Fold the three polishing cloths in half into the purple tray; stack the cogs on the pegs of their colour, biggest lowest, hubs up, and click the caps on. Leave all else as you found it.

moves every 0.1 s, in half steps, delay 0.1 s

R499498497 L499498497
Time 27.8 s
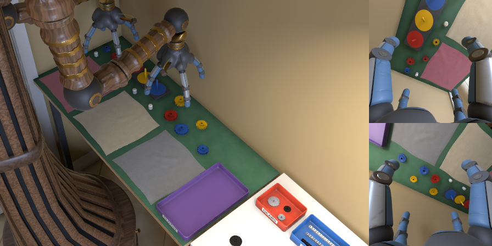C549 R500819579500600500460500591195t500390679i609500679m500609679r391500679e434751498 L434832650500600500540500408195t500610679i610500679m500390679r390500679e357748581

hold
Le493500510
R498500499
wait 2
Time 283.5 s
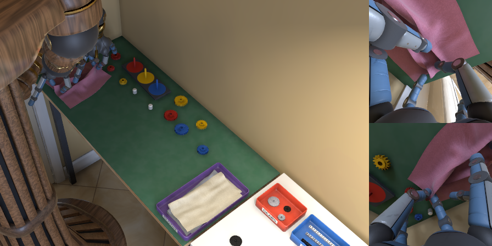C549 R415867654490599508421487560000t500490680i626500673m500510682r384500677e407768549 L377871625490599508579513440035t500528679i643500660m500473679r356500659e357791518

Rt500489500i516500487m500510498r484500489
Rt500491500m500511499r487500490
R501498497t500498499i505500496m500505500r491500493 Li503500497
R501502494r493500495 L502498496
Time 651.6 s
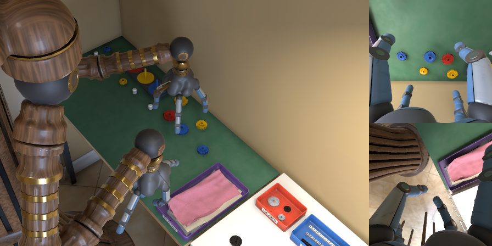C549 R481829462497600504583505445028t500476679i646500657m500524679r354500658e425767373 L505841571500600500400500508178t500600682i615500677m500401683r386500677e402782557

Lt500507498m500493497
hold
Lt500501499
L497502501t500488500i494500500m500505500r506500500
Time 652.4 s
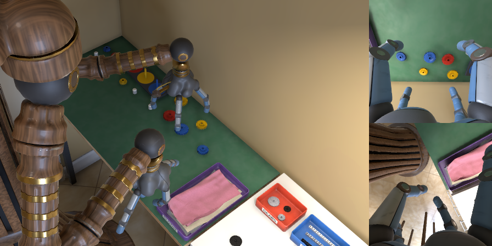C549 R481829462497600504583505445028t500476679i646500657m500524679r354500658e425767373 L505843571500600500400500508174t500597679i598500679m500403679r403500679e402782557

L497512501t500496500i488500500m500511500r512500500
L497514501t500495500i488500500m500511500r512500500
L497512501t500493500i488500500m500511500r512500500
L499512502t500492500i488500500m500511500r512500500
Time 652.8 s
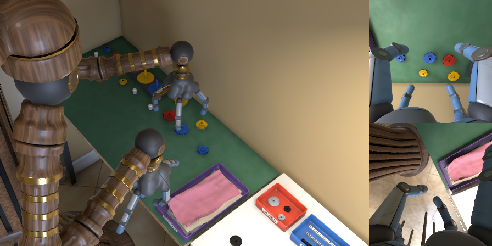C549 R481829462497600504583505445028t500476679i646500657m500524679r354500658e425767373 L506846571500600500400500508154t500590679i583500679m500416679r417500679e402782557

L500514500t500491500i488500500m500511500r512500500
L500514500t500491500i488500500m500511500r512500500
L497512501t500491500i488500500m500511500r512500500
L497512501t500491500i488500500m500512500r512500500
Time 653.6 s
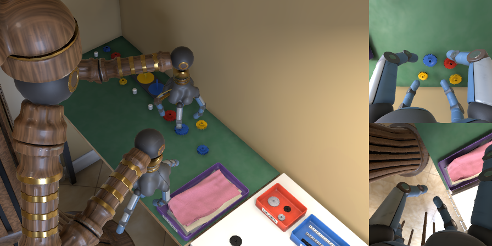C549 R481829462497600504583505445028t500476679i646500657m500524679r354500658e425767373 L506852571500600500400500508103t500566679i554500679m500444679r446500679e402782557

L499512502t500487500i495500500m500506500r505500500
L497514501t500487500i497500500m500504500r503500500
L498514499t500498499i494500499m500505499r506500499
L498512499t500495498i489500497m500511497r511500497
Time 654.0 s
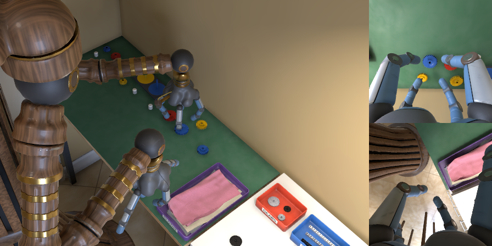C549 R481829462497600504583505445028t500476679i646500657m500524679r354500658e425767373 L506856571500600500400500508078t500550679i548500679m500453679r452500679e403782557

L499512502t500498499i498500499m500502499r502500499
L499512502t500492499i495500498m500505498r505500498
L497512501t500490498i491500497m500509497r509500497
L497512501497500501500t500502501i504500501m500496501r496500501
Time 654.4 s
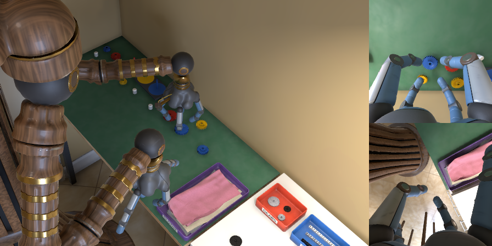C549 R481829462497600504583505445028t500476679i646500657m500524679r354500658e425767373 L506858571500600500400500508069t500547678i542500677m500458677r458500677e403782557

L498514499t500504502i508500503m500492503r492500503
L499512502m500490503
L499512502
L499512502i501500500
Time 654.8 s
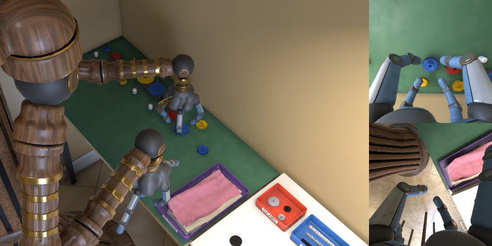C549 R481829462497600504583505445028t500476679i646500657m500524679r354500658e425767373 L506862571500600499400500508073t500547679i546500679m500454679r454500679e404782558

L497512501
L499512502
L500512500
L498508499
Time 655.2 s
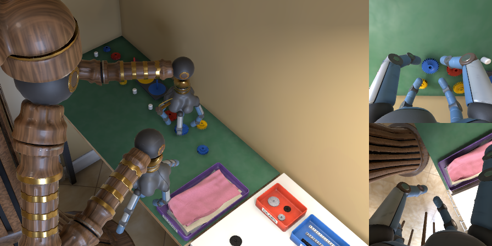C549 R481829462497600504583505445028t500476679i646500657m500524679r354500658e425767373 L507865571500600499400500508074t500547679i546500679m500453679r453500679e404782558

L498504499
L497502501
hold
hold
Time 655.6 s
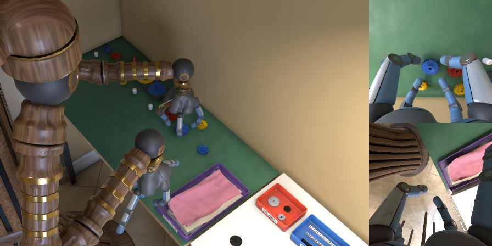C549 R481829462497600504583505445028t500476679i646500657m500524679r354500658e425767373 L507866571500600499400500508074t500547679i546500679m500453679r453500679e404782559

hold
L498500499t500498499i498500499m500503499r503500499
L498504499t500494498i492500498m500508498r508500498
L499506502t500498499i498500499m500503499r503500499
L499508502t500495499i493500498m500507498r507500498
L497510501t500501501i503500501m500497501r497500501
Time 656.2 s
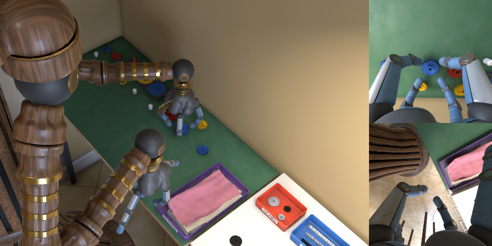C549 R481829462497600504583505445028t500476679i646500657m500524679r354500658e425767373 L507867571500600499400500508065t500543678i542500677m500458678r458500678e405782559

L497510501501500498500
L499508502i504500502
L500510500
L500510500e505498513
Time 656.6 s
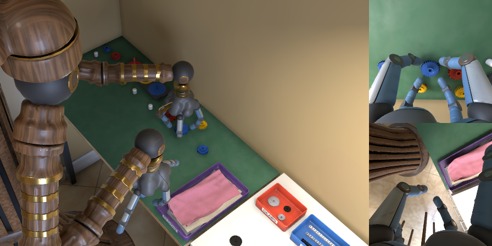C549 R481829462497600504583505445028t500476679i646500657m500524679r354500658e425767373 L507870572500600500400500508068t500544679i544500678m500456678r456500678e405782559

L497508501
L496506503
L497504501
L498502499
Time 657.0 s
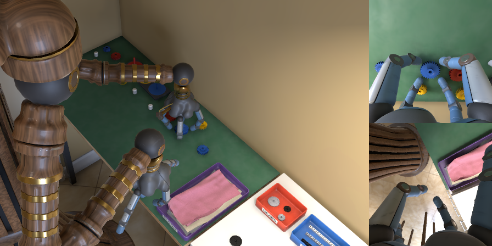C549 R481829462497600504583505445028t500476679i646500657m500524679r354500658e425767373 L507872572500600500400500508069t500544679i545500679m500456679r456500679e405782560

hold
L497498501502500501500
hold
hold
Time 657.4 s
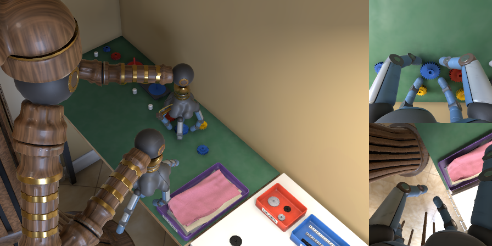C549 R481829462497600504583505445028t500476679i646500657m500524679r354500658e425767373 L507872572500600500400500508069t500544679i545500679m500456679r456500679e405782560

Lt500496500i495500500m500504500r504500500
hold
Lt500495500i495500500m500504500r504500500
Lt500496500i495500500m500504500r504500500
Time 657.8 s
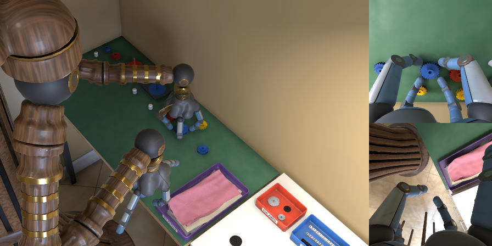C549 R481829462497600504583505445028t500476679i646500657m500524679r354500658e425767373 L507872572500600501400500508062t500541679i541500679m500459679r459500679e405782560

Lt500496500i495500500m500504500r504500500
Lt500496500i495500500m500504500r504500500
Lt500496500i495500500m500504500r504500500
Lt500496500i495500500m500505500r504500500
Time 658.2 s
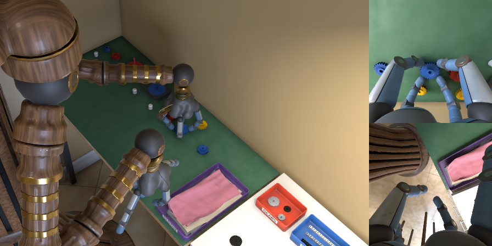C549 R481829462497600504583505445028t500476679i646500657m500524679r354500658e425767373 L507872572500600501400500508053t500535679i535500679m500463679r463500679e405782560

Lt500496500i495500500m501500500r505500500
Lt500495500i500500499m500499500r499500500
Lt500496498i492500496m500508497r506500497
Li490500495m500511496r508500496
L500500500t500496498i490500497r509500497
Li492500498
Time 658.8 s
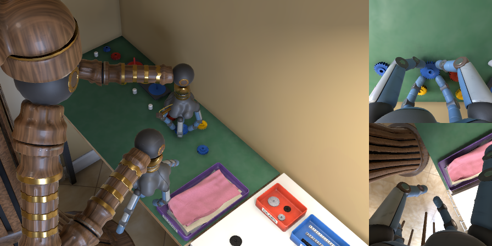C549 R481829462497600504583505445028t500476679i646500657m500524679r354500658e425767373 L507872572500600501400500508046t500531678i531500678m500466678r467500678e405782560

Lm500506498
Lt500497499i494500498m500505499r506500498
Li493500497m500506498r507500497
L497500501t500497499i492500497m500507498r508500497
Lt500497498i490499496m500508496r509499496
L497500501t500497498i489499495m500509496r511499495
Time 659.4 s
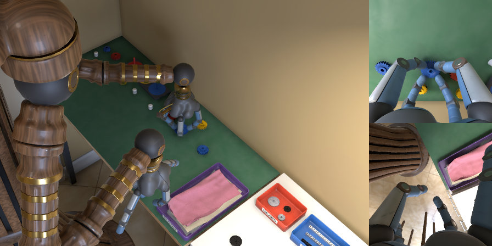C549 R481829462497600504583505445028t500476679i646500657m500524679r354500658e425767373 L507871572500600500400500508037t500527677i528501677m500470677r469501677e405781561

Lt500496498i488499495m500510495r512499495
L497498501t500495498i487499494m500511495r513499495
Lt500494497i486499493m500513494r514499494
Lt500493497i485499493m500514494r515499493
Li484499492m500515493r516499492
Lt500493496
Lt500499498i492499495m500507496r509499495
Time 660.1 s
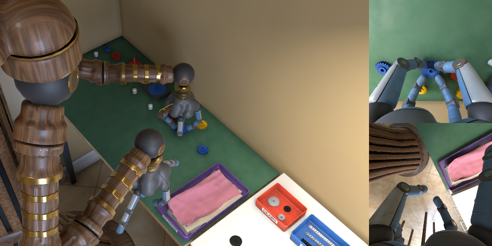C549 R481829462497600504583505445028t500476679i646500657m500524679r354500658e425767373 L507871572500600501400500508036t500527677i528501678m500471677r469501678e405781560

Lt500510501i506499500m500494500r496499500
Lt500516502i515498501m500486501r488499501
Lt500515503i516498502m500484502r486499502
Li511499502m500490502r490500502
